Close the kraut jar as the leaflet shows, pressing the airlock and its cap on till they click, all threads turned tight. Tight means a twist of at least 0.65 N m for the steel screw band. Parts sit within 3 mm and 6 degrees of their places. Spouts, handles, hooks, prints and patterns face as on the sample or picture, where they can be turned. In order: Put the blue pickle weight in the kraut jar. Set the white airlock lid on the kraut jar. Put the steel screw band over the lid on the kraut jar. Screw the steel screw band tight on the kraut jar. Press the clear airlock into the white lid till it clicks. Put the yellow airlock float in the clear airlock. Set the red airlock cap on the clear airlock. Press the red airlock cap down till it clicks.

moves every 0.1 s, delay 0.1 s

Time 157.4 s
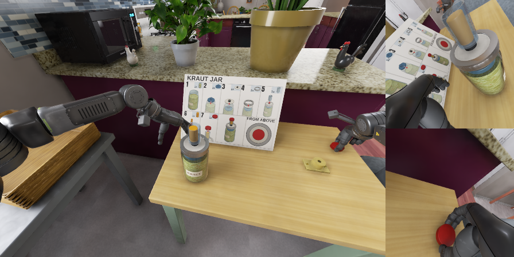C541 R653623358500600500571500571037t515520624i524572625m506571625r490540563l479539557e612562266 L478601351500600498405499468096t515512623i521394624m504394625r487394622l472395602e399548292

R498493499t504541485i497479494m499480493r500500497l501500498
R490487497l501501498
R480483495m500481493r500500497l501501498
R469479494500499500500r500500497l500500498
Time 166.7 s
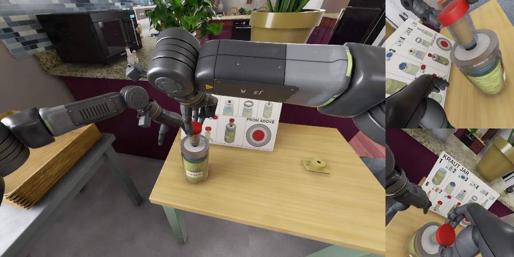C541 R498567329499600497539503592041t515518624i524574625m506573625r490543556l478542551e565523284 L478602351500600498405499468096t515512623i521394624m504394625r487394622l472395602e400549292

Rt500495500i500506500m500505500r500499501l500499501
Rm500506500r500499502
Rt500498500i500503500m500503500r500498506l501498505
Rt500501500i499499500r500499504l501499503
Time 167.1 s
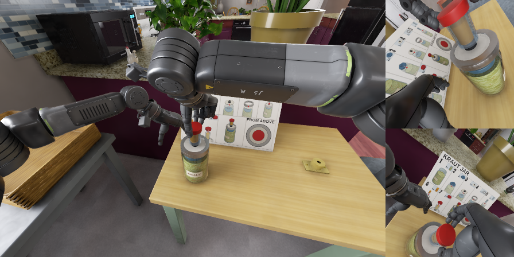C541 R498567329499600497539503592050t515514624i524579625m506578625r490542557l478541552e565523284 L478602351500600498405499468096t515512623i521394624m504394625r487394622l472395602e400549292

R501500499r500498507l501498506
R501495499
R500489499501500500500t500501500r500499504l500499504
R500489497506500499500
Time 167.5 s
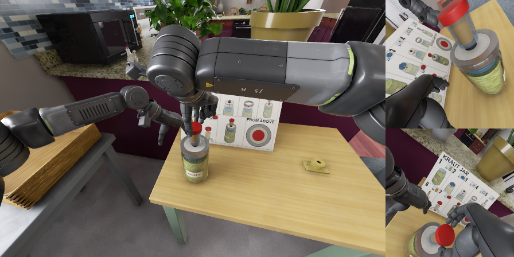C541 R498564329499600498539503592048t515515624i523578625m506578625r490540565l479539558e565522284 L478602351500600498405499468096t515512623i521394624m504394625r487394622l472395602e400549292

R500492495512500498500r500500501
R500494495515500498500
R500494495516500498500
R500494495516500497500
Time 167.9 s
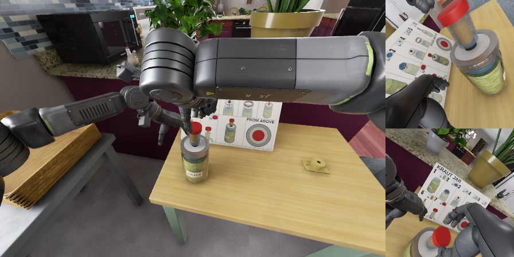C541 R498561328501599514538486591048t515515624i523578625m506578625r490540566l478539559e565520282 L478602351500600498405499468096t515512623i521394624m504394625r487394622l472395602e400549292

R500495495514500497500
R499497496509500499500
hold
hold
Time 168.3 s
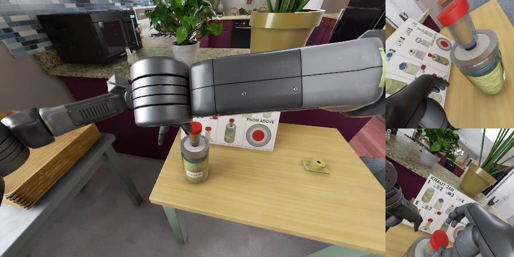C541 R498559328504595531538470587048t515516624i523578625m506578625r490540566l478539559e565517281 L478602351500600498405499468096t515512623i521394624m504394625r487394622l472395602e400549292

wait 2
Rt501501500i500502500
Rt521511500i501515500m500507502r500500502
Rt545533490i502536493m500523504r499503524l500499509
Rt552554474i503552481m499555492r494536552l495512534
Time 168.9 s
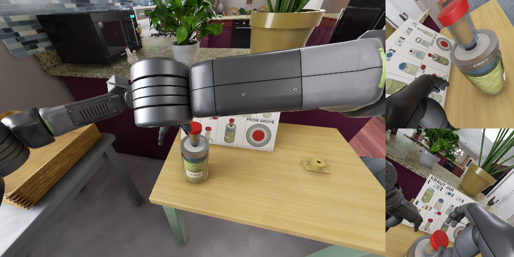C541 R498559328504595531538470588049t526520625i524586626m506582626r490540567l478539559e565517281 L478602351500600498405499468096t515512623i521394624m504394625r487394622l472395602e400549292

Rt531566458i502546477m498559482r492589540l485552543
Rt497562456m498543480r493596511l480577522
Rt485539471i500511491r498568484l483568496
Rt489515489i500504495m500509492l493528489
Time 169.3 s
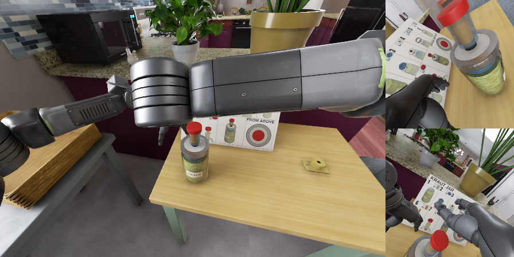C541 R498559328504595531538470588032t567594579i526638603m504644611r482628612l461598603e565517281 L478602351500600498405499468096t515512623i521394624m504394625r487394622l472395602e400549292

Rt496497504i495488510m500493505r500506494l499507494
Rt496482513i491457525m499451518r501470515l502490506
Rt486468514i492425525m500407498r504421509l510454509
Rt474458506i496423512m502412464r507405471l517428485
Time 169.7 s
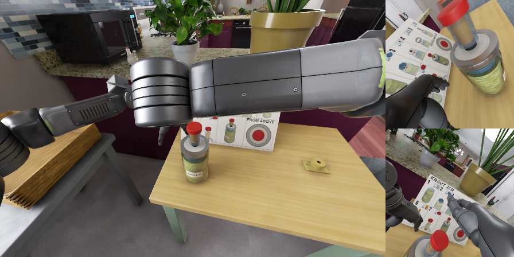C541 R498559328504595531538470588010t556592584i520615620m504618623r483624613l460609597e565517281 L478602351500600498405499468096t515512623i521394624m504394625r487394622l472395602e400549292

Rt470460495i499451501m503446450r506433452l515438462
Rt479473492i500479497m502484466r503476456l512471459
Rt488484497i500496499l506496478
Rt495496497i500496499m500499496r500500493l501500493
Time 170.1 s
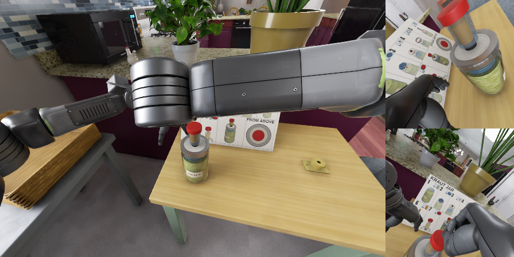C541 R498559328504595531538470588000t526548583i517554626m506544576r490540570l477538564e565517281 L478602351500600498405499468096t515512623i521394624m504394625r487394622l472395602e400549292

Rt498498499i500496499l500500497
Rt498499499i500497499
Rt499499499l500500499
Rt498499498
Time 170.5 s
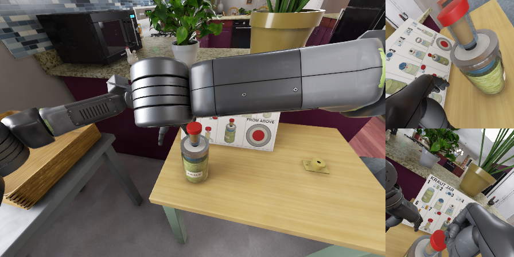C541 R498559328504595531538470588000t522545581i517548625m506543574r490540566l477538560e565517281 L478602351500600498405499468096t515512623i521394624m504394625r487394622l472395602e400549292

hold
Rt499500499
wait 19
R502507500499500499500
R502513500
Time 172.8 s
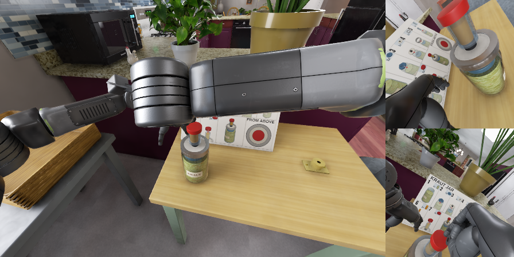C541 R498560328504595531538470588000t521544580i517548625m506543574r490540566l477538560e565517281 L478602351500600498405499468096t515512623i521394624m504394625r487394622l472395602e400549292

R501514500
R501512499
R501511499
R501512499i500499500
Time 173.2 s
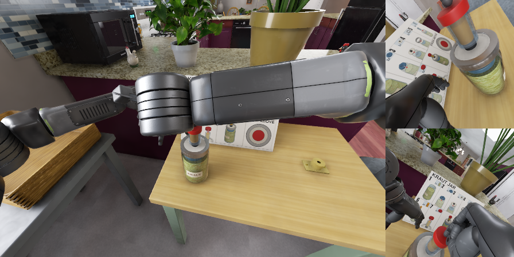C541 R498564328505595530538470588000t521544580i517548625m506543574r490540566l477538560e565519282 L478602351500600498405499468096t515512623i521394624m504394625r487394622l472395602e400549292

R501517499i500498500
R501521499i500499500
R500521499
hold
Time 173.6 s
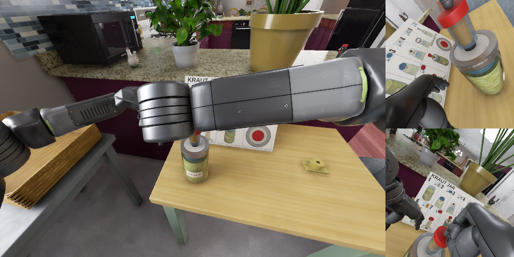C541 R498565329504594533538468587000t521544580i517549625m506543574r490540566l477538560e565520283 L479602352500600498405499468096t515512623i521394624m504394625r487394622l472395602e400549293

hold
Ri500497499
hold
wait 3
R501514501
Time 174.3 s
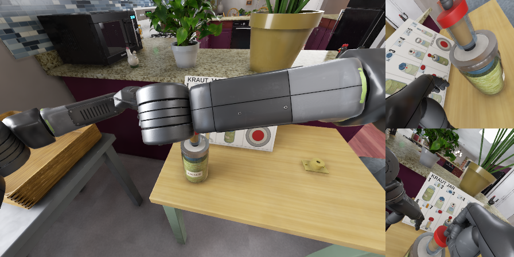C541 R498565328504594533538468587000t521544580i517549625m506543574r490540566l477538560e565519283 L478602352500600498405499468096t515512623i521394624m504394625r487394622l472395602e400549293

R501509501i501497499
R501504501
R500500500i501497499
R500494499
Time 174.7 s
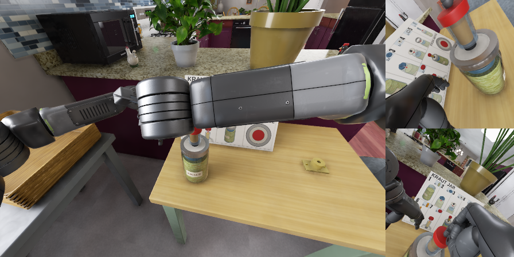C541 R498564328505595530538470588000t521544580i518547624m506543574r490540566l477538560e565519282 L478602351500600498405499468096t515512623i521394624m504394625r487394622l472395602e400549292

R500487498i500497499
R503478494i499501500
R506475489i499502501
R512475480e512476483
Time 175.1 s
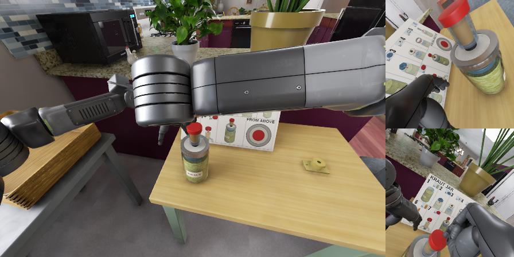C541 R499556326505595530538470588000t521544580i518546624m506543574r490540566l477538560e566515280 L478601351500600498405499468096t515512623i521394624m504394625r487394622l472395602e400549292

R517479472e515466474
R519485469e517469473
R517491472e516481480
R511498483
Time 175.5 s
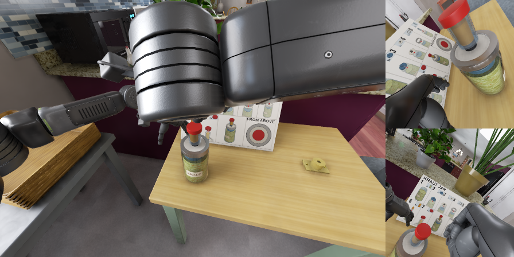C541 R506549316505595530538470588000t521544580i517547624m506543574r490540566l477538560e571504271 L478601351500600498405499468096t515512623i521394624m504394625r487394622l472395602e400548292

R504500494
hold
hold
hold
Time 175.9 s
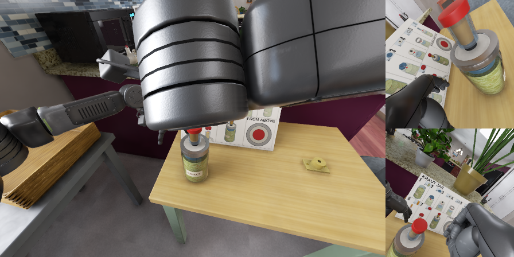C541 R507548313505595530538471588000t521544580i517547624m506543574r490540566l477538560e574502269 L478601351500600498405499468096t515512623i521394624m504394625r487394622l472395602e400548292

hold
hold
R500502500
hold
R500501499
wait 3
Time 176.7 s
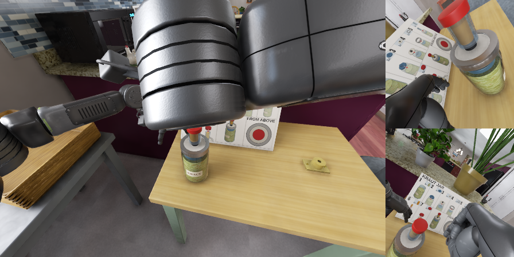C541 R507548313505595530538471588000t521544580i517548625m506543574r490540566l477538560e574502269 L478601351500600498405499468096t515512623i521394624m504394625r487394622l472395602e400548292

Rt500500501i500502501
Rt500500511i499512503m500500507r500499502
Rt498488533i500532504m499508527r500499518l501498508
Rt495461542i501543502m498535546r499515543l500504532
Rt495449532i503542499m498559542r498547553l496532548
Rt497456512i502532495m499554523r498560537l495565534
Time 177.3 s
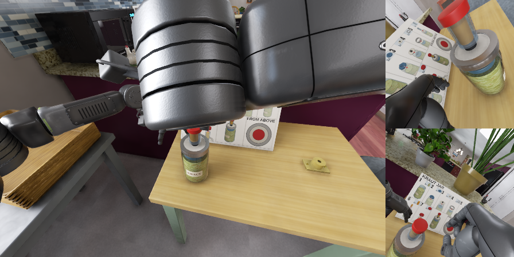C541 R507548313505595530538471588052t516513624i518586629m505573620r489553609l477542592e574502269 L478601351500600498405499468096t515512623i521394624m504394625r487394622l472395602e400548292

Rt499475499i503520495m499531505r499548513l496557513
Ri502510497m500512500r500523500
Rr500513498l499512495
Rl499507496
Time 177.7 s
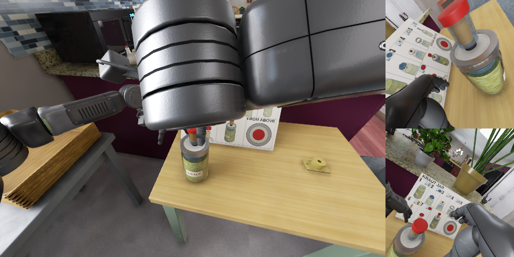C541 R507548313505595530538471588096t515489623i521602625m504606626r488602622l473599605e574502269 L478601351500600498405499468096t515512623i521394624m504394625r487394622l472395602e400548292

hold
hold
Rl500500501
hold
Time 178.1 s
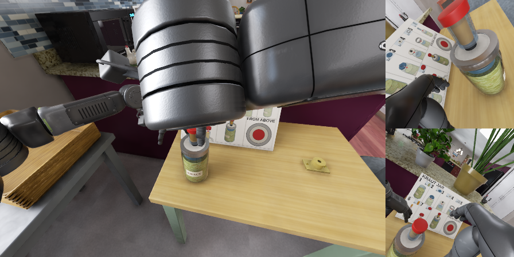C541 R507548313505595530538471588096t515488623i521603625m504606626r488607621l472604602e574502269 L478601351500600498405499468096t515512623i521394624m504394625r487394622l472395602e400548292

Rl500500501
hold
Rl500502499
hold
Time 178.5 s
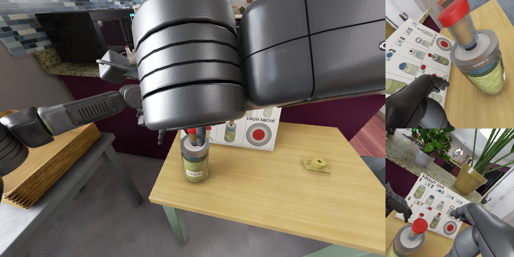C541 R507548313505595530538471588096t515488623i521603625m504606626r488607621l472604602e574502269 L478601351500600498405499468096t515512623i521394624m504394625r487394622l472395602e400548292

hold
hold
hold
hold
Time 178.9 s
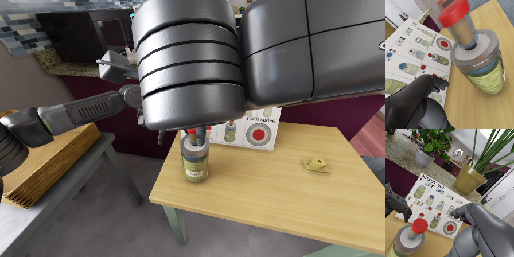C541 R507548313505595530538471588096t515488623i521603625m504606626r488607621l472605602e574502269 L478601351500600498405499468096t515512623i521394624m504394625r487394622l472395602e400548292

hold
hold
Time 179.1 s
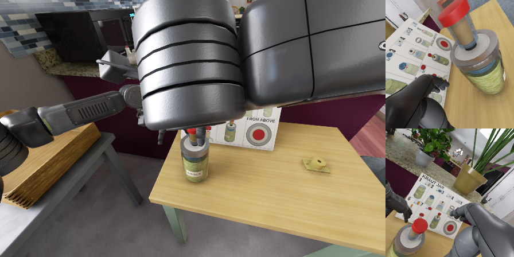C541 R507548313505595530538471588096t515488623i521603625m504606626r488607621l472605602e574502269 L478601351500600498405499468096t515512623i521394624m504394625r487394622l472395602e400548292

hold
hold
hold
hold
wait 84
done
